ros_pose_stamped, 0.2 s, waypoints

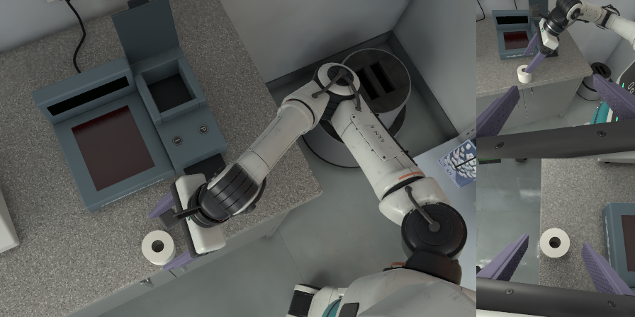R 467 -117 118, 39 32 -86, 61 -79 -1, 92. L 270 73 328, 30 -76 -58, -82 -51 25, 128. Camera 330 -22 1059, 6 -30 -95, -94 -33 5
right_pose: {position: {x: 0.4670, y: -0.1167, z: 0.1175}, orientation: {x: -0.914, y: -0.310, z: -0.245, w: 0.090}}
right_gripper: {position: 0.0920}
left_pose: {position: {x: 0.2702, y: 0.0730, z: 0.3284}, orientation: {x: 0.803, y: -0.380, z: 0.334, w: 0.314}}
left_gripper: {position: 0.1280}

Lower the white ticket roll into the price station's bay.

right_pose: {position: {x: 0.4752, y: -0.1107, z: 0.0956}, orientation: {x: -0.911, y: -0.323, z: -0.241, w: 0.088}}
left_pose: {position: {x: 0.2701, y: 0.0730, z: 0.3284}, orientation: {x: 0.803, y: -0.380, z: 0.334, w: 0.315}}
